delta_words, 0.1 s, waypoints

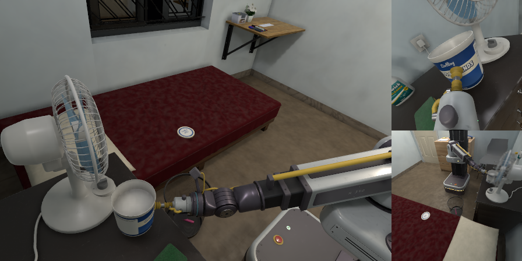R -35 553 362, -99 0 -14, -14 24 96, 0. Camera 975, 8 62 78, 99 -14 0

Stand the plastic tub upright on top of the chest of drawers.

R left 4 down 1 near 3 tipleft 1
